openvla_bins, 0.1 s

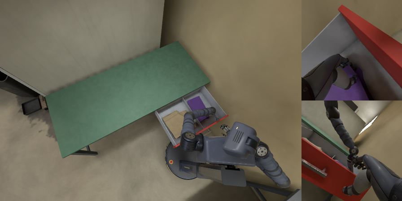R 707 298 1369, -34 -25 91, -36 -85 -37, 75, tips 15 2 124, 21 91 125, 4 92 125, -13 92 122, -27 90 109. L 656 174 1572, -25 48 84, -85 30 -43, 20, tips 16 -34 122, 21 -67 124, 4 -71 125, -13 -69 122, -28 -71 110. Base. Camera 2183, 1 -38 -92

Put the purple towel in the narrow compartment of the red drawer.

128 128 128 128 128 128 199 128 128 128 128 128 128 128 128 128 128 128 128 128 128 128 128 128 128 128 128 128 89 128 130 129 128 128 128 128 128 128 128 128 128 128 128 128 128 128 128
